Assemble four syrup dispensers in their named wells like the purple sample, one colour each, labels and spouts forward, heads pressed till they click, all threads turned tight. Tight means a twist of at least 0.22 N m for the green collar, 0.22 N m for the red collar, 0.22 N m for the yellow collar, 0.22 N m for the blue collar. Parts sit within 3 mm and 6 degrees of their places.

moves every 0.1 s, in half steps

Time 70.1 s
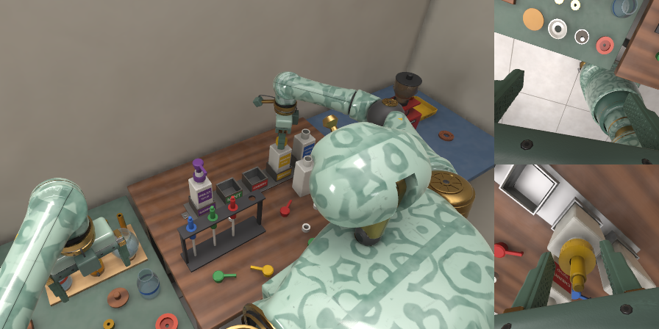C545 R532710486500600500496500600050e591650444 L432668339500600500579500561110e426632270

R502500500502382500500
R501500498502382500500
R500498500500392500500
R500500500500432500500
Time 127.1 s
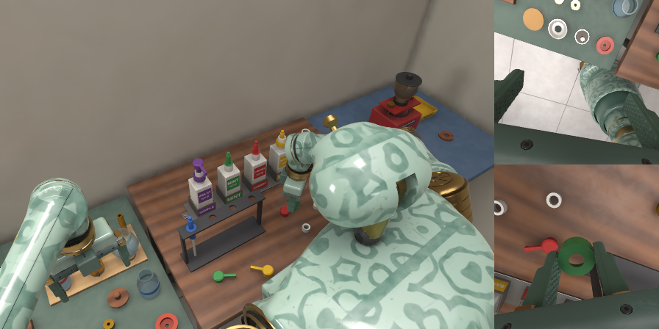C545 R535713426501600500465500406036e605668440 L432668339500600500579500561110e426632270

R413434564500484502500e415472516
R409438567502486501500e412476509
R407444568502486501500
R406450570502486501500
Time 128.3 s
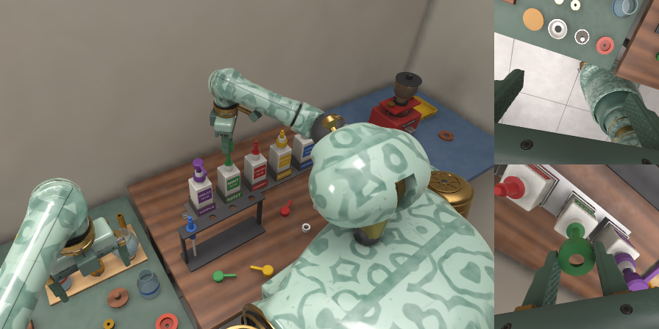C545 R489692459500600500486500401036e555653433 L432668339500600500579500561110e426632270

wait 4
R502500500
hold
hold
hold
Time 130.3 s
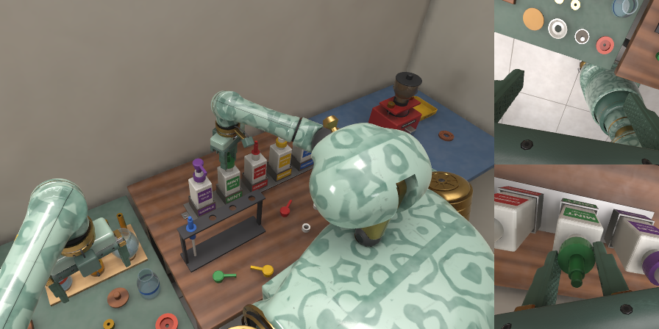C545 R490709459500600500437500423036e556662431 L432668339500600500579500561110e426632270

R502506500500614500500
R502506500498614500500
R502506500498616500500
R502506500498616500500
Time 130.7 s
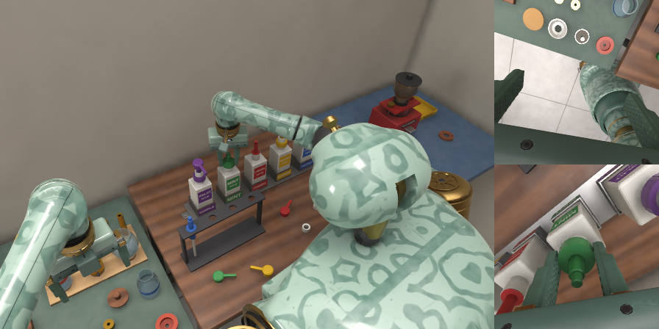C545 R490709459500600500400500497036e557661432 L432668339500600500579500561110e426632270

R502506500498614500500
R502506500498614500500
R501506498498616500500
R501506498498614500500
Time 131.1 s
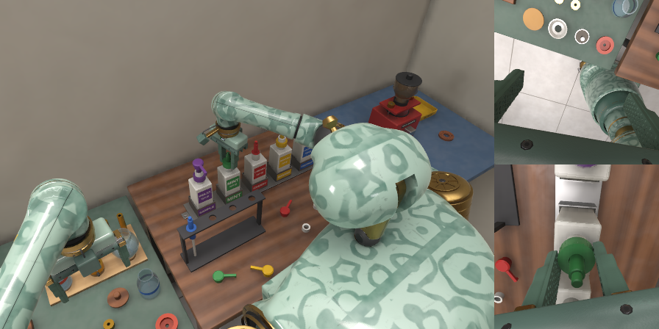C545 R490709459500600500432500573036e557660433 L432668339500600500579500561110e426632270

R500506498498614499500
R500506498498614499500
R501506498498616500500
R501506498498616500500
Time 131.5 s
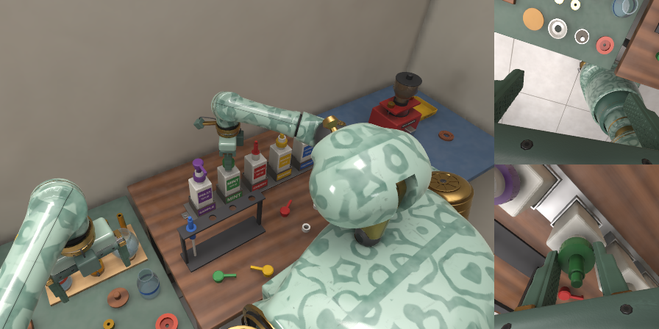C545 R490709459500600501510499599036e558658433 L432668339500600500579500561110e426632270

R500506498498614500500
R500506498498614500500
R500506498496614501500e501486504
R500506498496616501500
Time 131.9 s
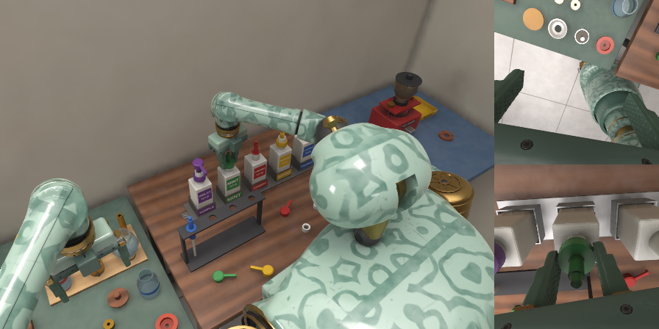C545 R490709459500600501581499558036e558656434 L432668339500600500579500561110e426632270

R500506498498616500500
R500506498498616500500
R498506499498614500500
R498506499498606500500
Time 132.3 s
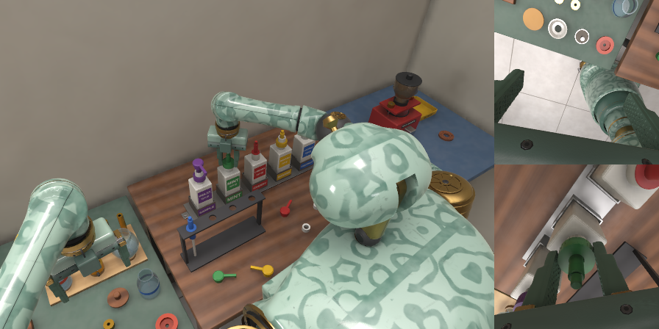C545 R490709459500600500597500477036e557653434 L432668339500600500579500561110e426632270

R500506498500568502500
R500506500500526502500
hold
hold
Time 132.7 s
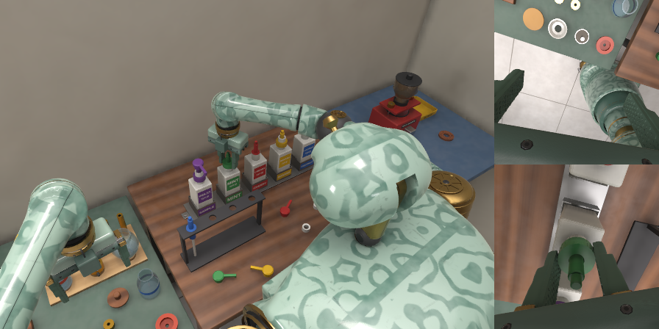C545 R490710459500600500586500449036e558653435 L432668339500600500579500561110e426632270

R500506498500500500514
hold
hold
hold
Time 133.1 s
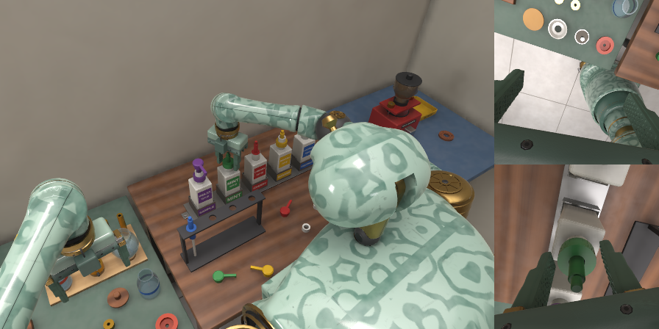C545 R489711459500600500586500449050e558653435 L432668339500600500579500561110e426632270

R502496500500492500500
R500496500500452500500
R500498500500408502500
R502498500500388502500
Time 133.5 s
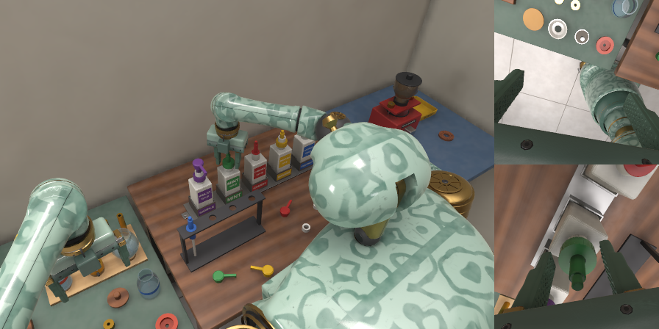C545 R489710459500600500598500482050e558654434 L432668339500600500579500561110e426632270

R502496500500382500500
R502496500500382500500
R500498500502384500500
R500498500502384500500
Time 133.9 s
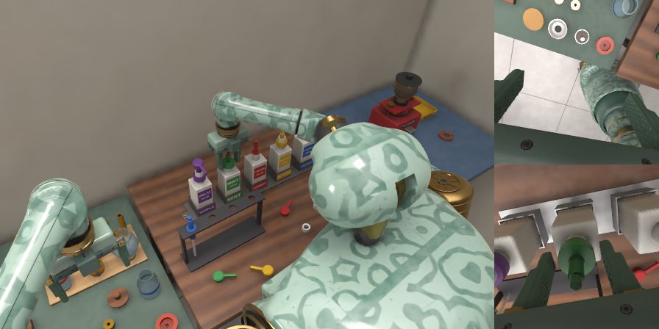C545 R490710459500600500576500564050e558657434 L432668339500600500579500561110e426632270

R502498500500382500500
R502500500500382500500
R500500500502382500500
R500498500502384501500
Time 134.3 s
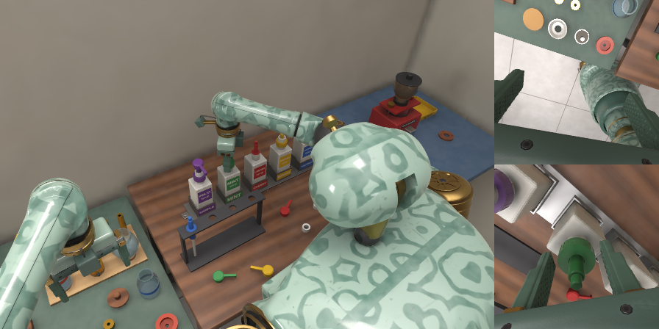C545 R490710459500600500498500600050e557659433 L432668339500600500579500561110e426632270

R501498498500382500500
R502500500500382500500e500502498
R500500500500384500500
R500498500502384501500
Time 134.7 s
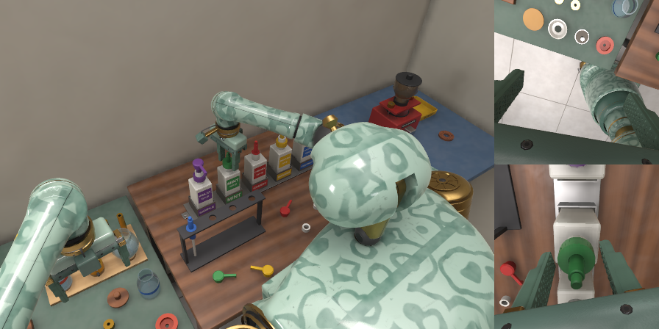C545 R490710459500600500422501562050e557660432 L432668339500600500579500561110e426632270

R500498498502392501500
R502500500500432500500
R502500500500476500500
R500500500500496500500
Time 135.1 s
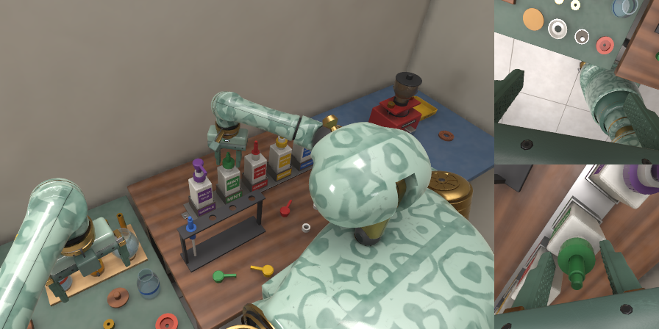C545 R490710459500600500401500514050e557661432 L432668339500600500579500561110e426632270

hold
hold
R502498500500500500481
hold
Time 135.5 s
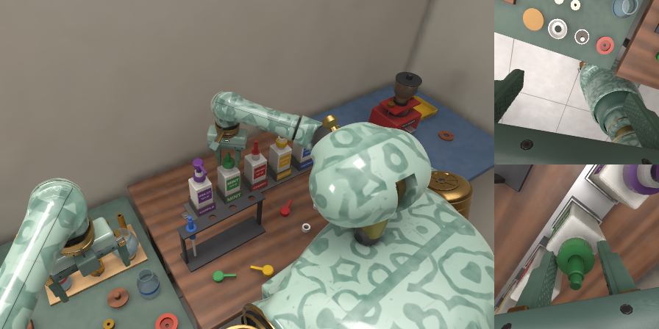C545 R490710459500600500401500514036e556661432 L432668339500600500579500561110e426632270

hold
hold
R500498500500508500494
R500498500500546500500
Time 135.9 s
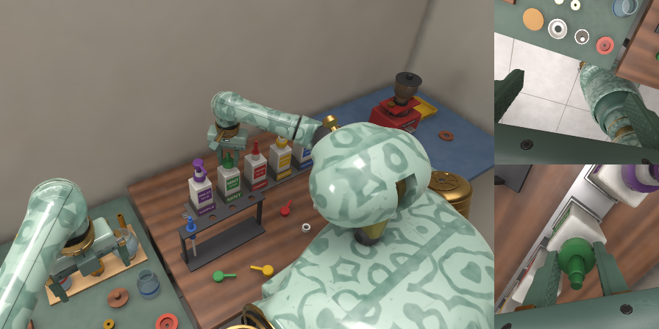C545 R490710459500600500402500521036e556661432 L432668339500600500579500561110e426632270

R501498498500586500500
R501500498500604500500
R502500500500608500500
R500498500498608499500
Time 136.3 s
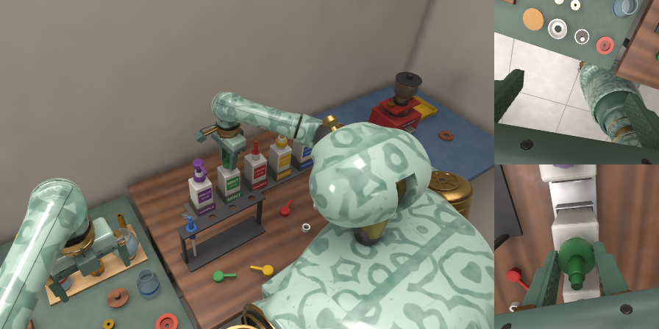C545 R490710459500600500445499583036e557660433 L432668339500600500579500561110e426632270

R500498498498606499500
R501498498500608498500
R501498498500608500500
R501500498498608500500
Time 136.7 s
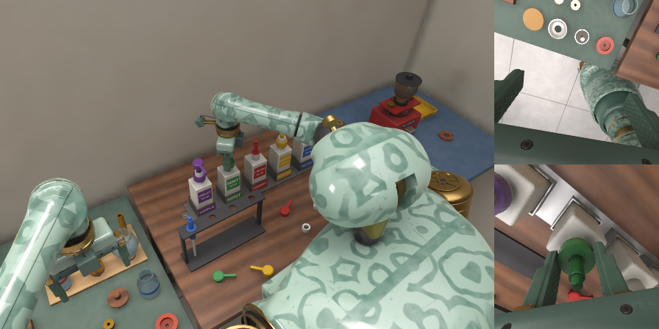C545 R490710459500600501522499598036e557658433 L432668339500600500579500561110e426632270

R501500498498608500500
R501498498498608500500e503484505
R500498500498608500500
R500498500498608500500
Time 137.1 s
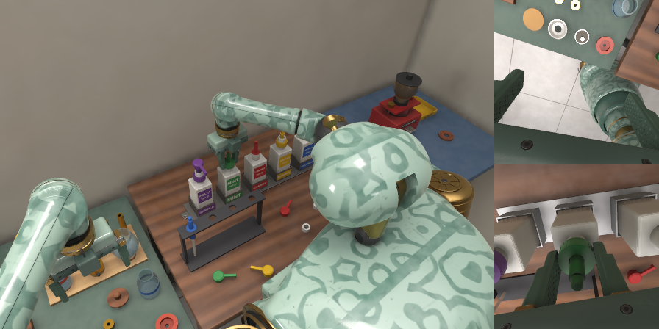C545 R490710460501600500586499551036e557656434 L432668339500600500579500561110e426632270

R500500498499608502500
R500500498499608502500
R500498498499608502500
R500500498498608500500
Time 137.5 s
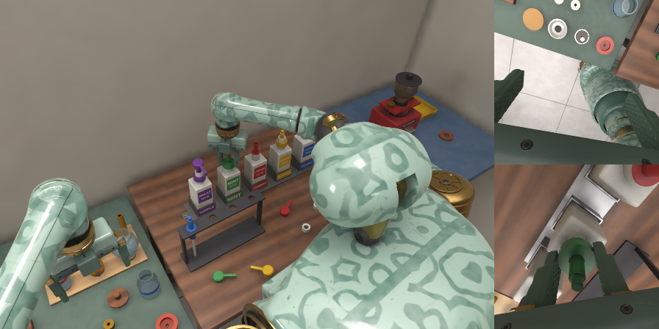C545 R490710459501600500596499473036e558654434 L432668339500600500579500561110e426632270

R500500498500600500500
R500498498500562502500
R500498498500524502500
hold
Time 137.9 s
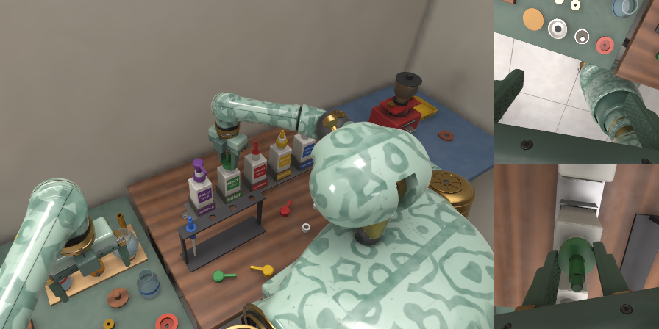C545 R490710459500600500579500438036e558653435 L432668339500600500579500561110e426632270

hold
hold
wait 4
R500498500500500502514
hold
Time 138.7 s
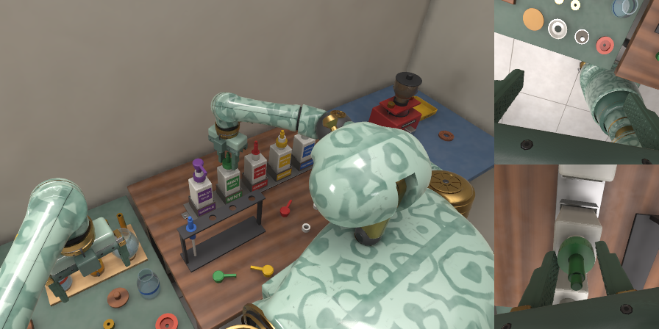C545 R490710459500600500579500439050e558653435 L432668339500600500579500561110e426632270

hold
hold
R502498500500474500500
R502498500500426500500
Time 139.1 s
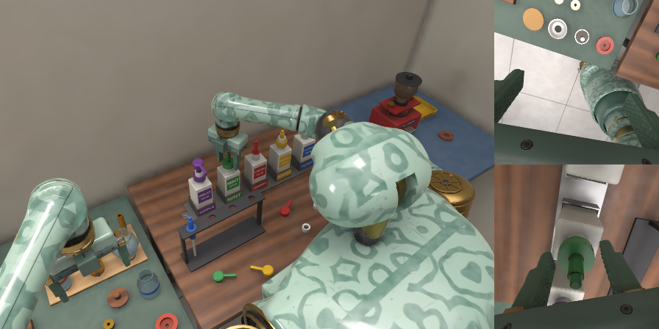C545 R490710459500600500587500452050e558653435 L432668339500600500579500561110e426632270

R500500500500394500500
R500500500500384500500
R500500500500384500500
R501500498500382500500
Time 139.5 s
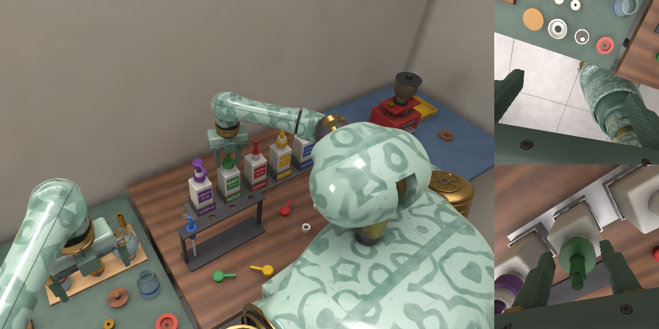C545 R489710459500600499594500535050e557655434 L432668339500600500579500561110e426632270

R502500500502382500500
R500498500502382501500
R500498500500384500500
R502500500500384500500
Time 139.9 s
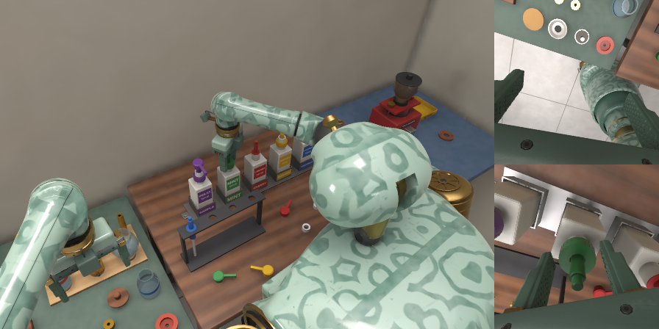C545 R490710459500600499532501595050e557658433 L432668339500600500579500561110e426632270

R502500500502384500500e500504500
R500498500502382501500
R500498498500382500500
R501500498500382500500
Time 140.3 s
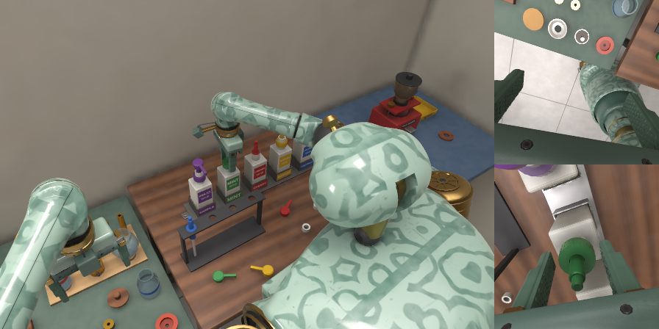C545 R490710459500600500447501585050e557659433 L432668339500600500579500561110e426632270

R500500500500384500500
R500498500502384501500
R502498500502410501500
R502498501500456500500
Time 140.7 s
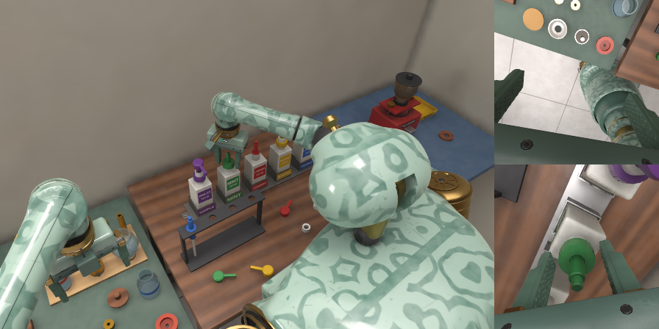C545 R490710459500600500404500528050e557661432 L432668339500600500579500561110e426632270

hold
R500500498
hold
R502500500500500500481
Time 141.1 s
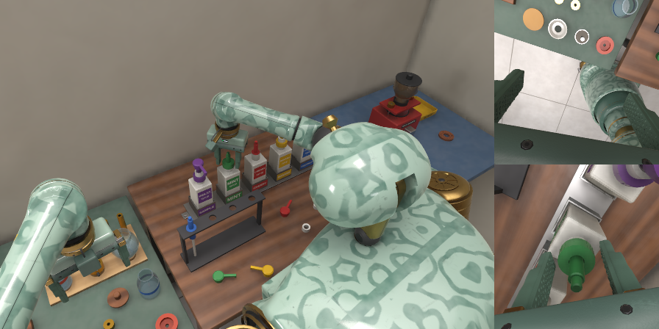C545 R490710459500600500403500526049e556661432 L432668339500600500579500561110e426632270

hold
hold
hold
R500498500500526500494
R500498500500568500500
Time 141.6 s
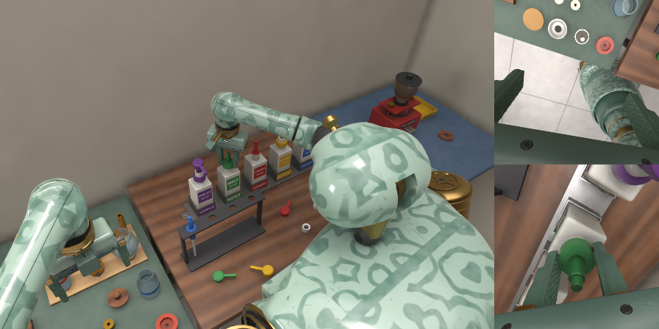C545 R490710459500600500406500533036e556661432 L432668339500600500579500561110e426632270

R500498500500598500500
R500500498500606500500
R501500498500606500500
R501500498500608500500
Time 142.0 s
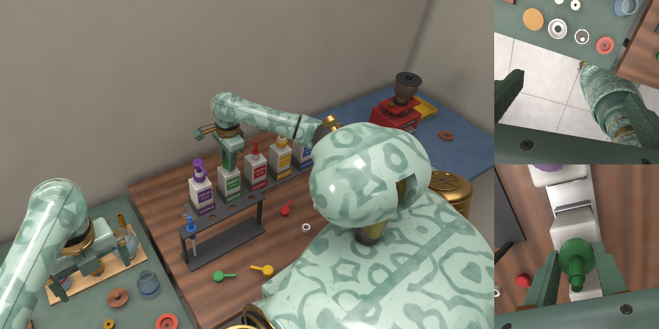C545 R490710459500600500455500589036e557660432 L432668339500600500579500561110e426632270

R500498500498608500500
R500498500498608500500e501484504
R501500498498608500500
R501500498498608500500
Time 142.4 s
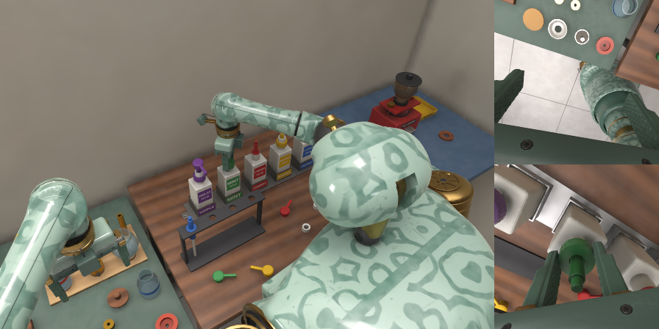C545 R490710459500600500534500594036e557658433 L432668339500600500579500561110e426632270

R500500498498608499500
R500500498498608499500
R501500498498608500500
R501500498499608502500
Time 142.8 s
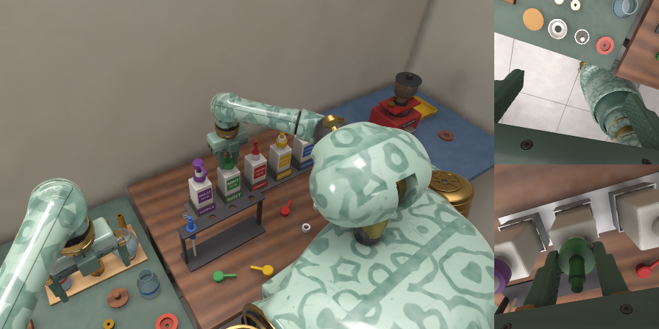C545 R490710459501600500592499540036e557656434 L432668339500600500579500561110e426632270

R500500498498608500500
R500500498498608500500
R500500498500608502500
R500500498500608502500
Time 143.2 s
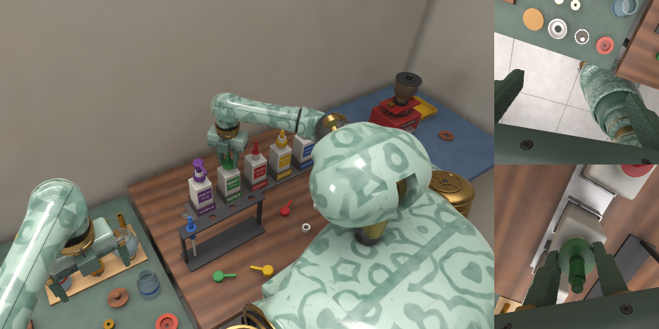C545 R490710459501600500592500461036e558654434 L432668339500600500579500561110e426632270

R500500500500582500500
R498500500500540500500
hold
hold
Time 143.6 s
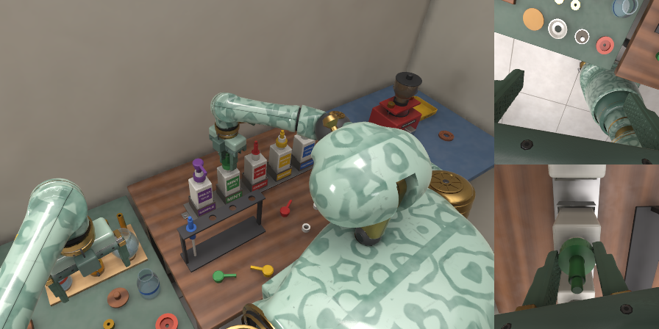C545 R490710459501600500571499430036e557653434 L432668339500600500579500561110e426632269

hold
R500500500500500502515
hold
hold
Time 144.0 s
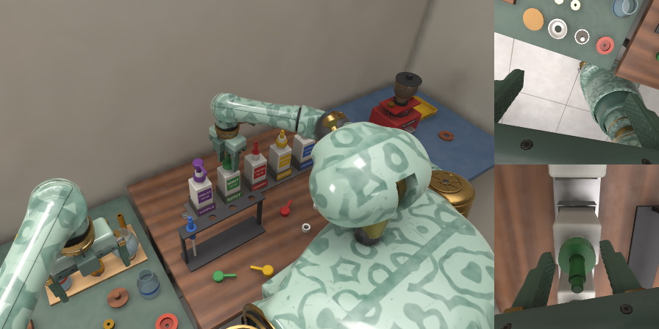C545 R489710459500600500571500430051e557653434 L432668339500600500579500561110e426632269

hold
R501498498500474500500
R502498500500428500500
R502498500500396500500
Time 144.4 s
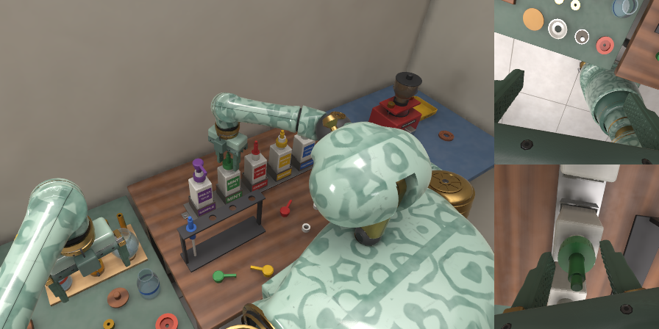C545 R490710459500600500586500449051e558654434 L432668339500600500579500561110e426632269

R500498500500384500500e500504500
R500498500500384500500
R500498500500384500500
R500498498500384502500
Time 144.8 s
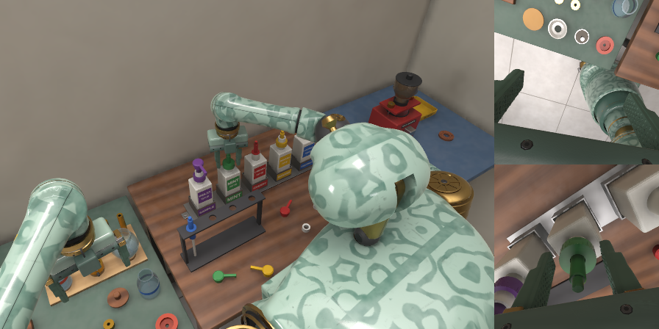C545 R489710459500600500594500533051e557655434 L432668339500600500579500561110e426632270

R502500500500384502500
R502500501502386500500
R500500500502384500500
R500500498500384500500
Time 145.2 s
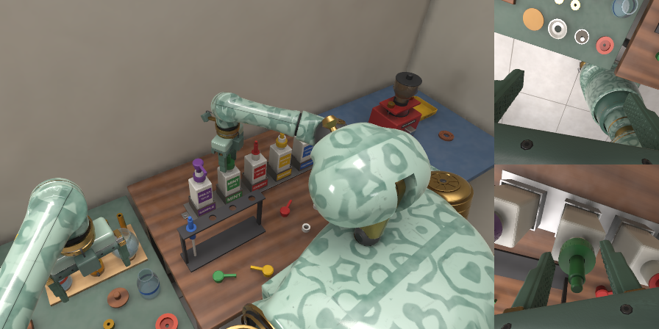C545 R489710459500600500535500594051e557658433 L432668339500600500579500561110e426632270

R502500500500386500500
R502498500502384500500
R500498498502384500500
R500498500500384500500
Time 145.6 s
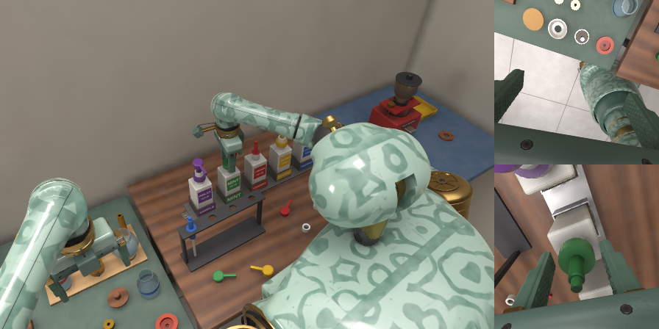C545 R490710459500600500451500587051e557660432 L432668339500600500579500561110e426632270

R500500500500386500500
R502500500500384502500
R502500500500384502500
R502498500502410500500
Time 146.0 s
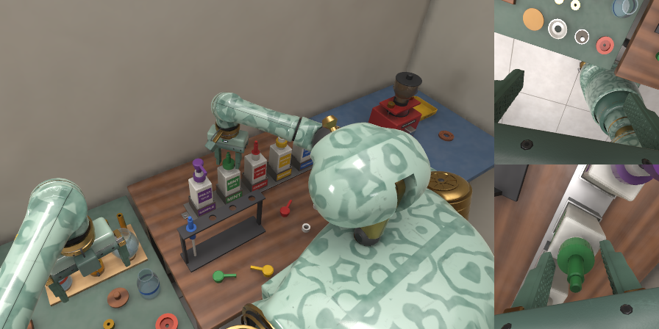C545 R490710459500600500402500518051e556662432 L432668339500600500579500561110e426632270

R500498500502456500500e500494502
hold
hold
hold
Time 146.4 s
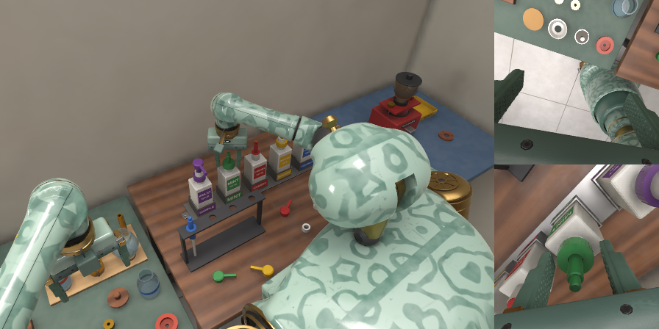C545 R490710459500600500400500499051e556661432 L432668339500600500579500561110e426632270

hold
R501500498500500500477
hold
R500498500
hold
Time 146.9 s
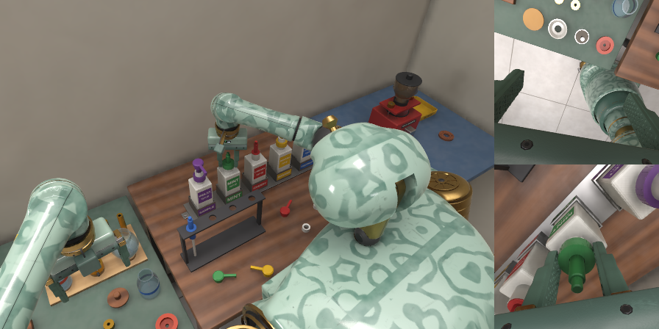C545 R490710459500600500400500499036e556661432 L432668339500600500579500561110e426632270

R500498500500508500500
R502498500500550500500
R501498498498594500500
R500500498498614500500
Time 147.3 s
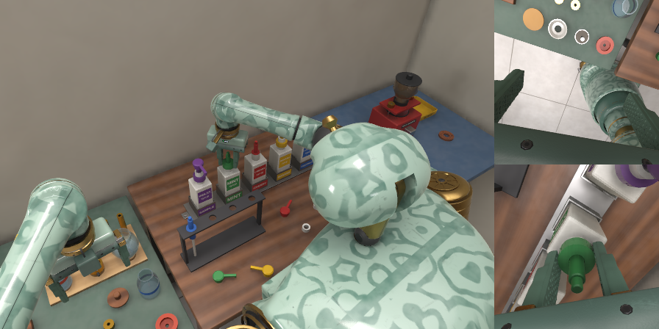C545 R490710459500600500406500535036e557661432 L432668339500600500579500561110e426632270

R500500498500616500500
R501498498500616500500
R502498500498618500500
R500498500498618500500
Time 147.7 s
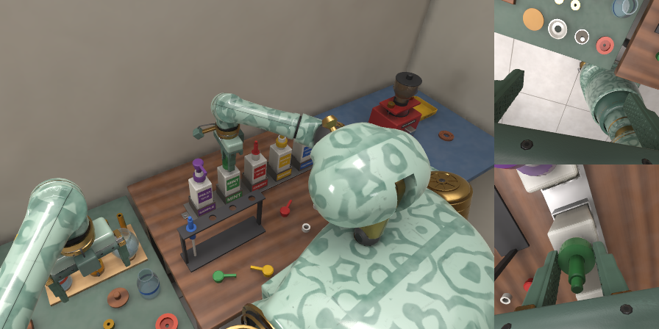C545 R490710459500600501467500594036e557660433 L432668339500600500579500561110e426632270

R500500498498618500500
R501500496498618500500
R501498498498616500500
R500498500498616500500
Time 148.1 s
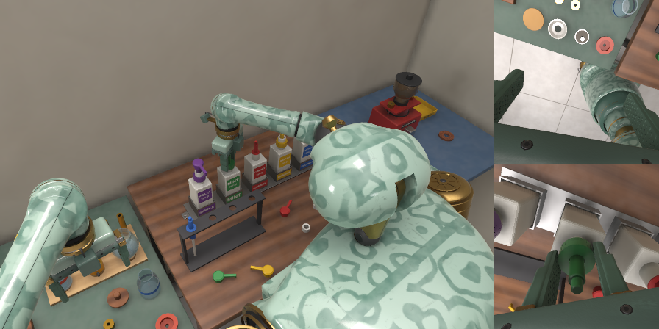C545 R490711459500600501552499586036e557658433 L432668339500600500579500561110e426632270

R500498498498618500500
R500498498499618502500
R500498498499618502500
R500498498499618502500
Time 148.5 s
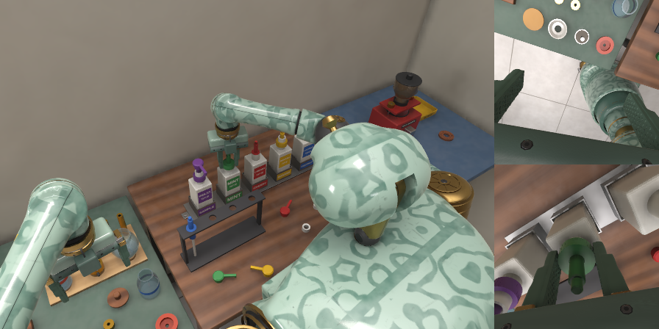C545 R490711459501600500599499514036e557656434 L432668339500600500579500561110e426632270

R500500498499612502500
R500500498499582502500
R500498498500548502500
R500498500500524500500
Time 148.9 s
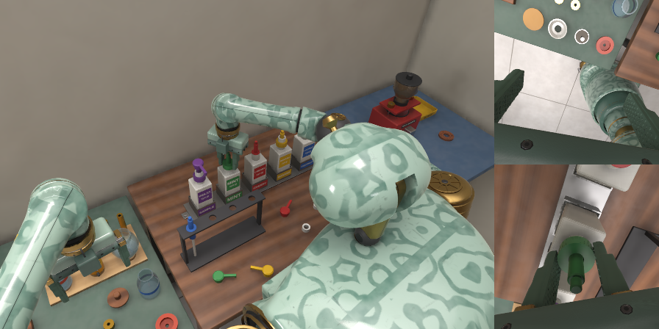C545 R490711459500600500589500455036e558655434 L432668339500600500579500561110e426632270

R500498500500510500500
hold
hold
R500498500500514500500e500490500
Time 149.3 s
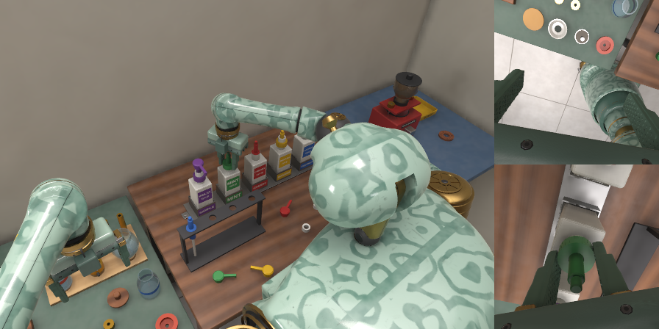C545 R490711459500600500588500452036e558654434 L432668339500600500579500561110e426632270

R500498500500524500500
R500498500500518500500
hold
R500498498500504500490
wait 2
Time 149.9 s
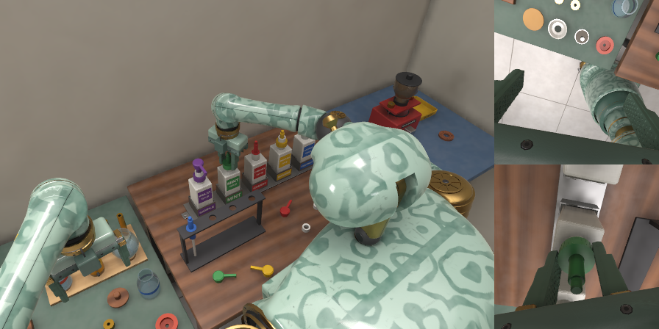C545 R490711459500600500582500443035e558653434 L432668339500600500579500561110e426632270

hold
R500498498500504500516
hold
hold
hold
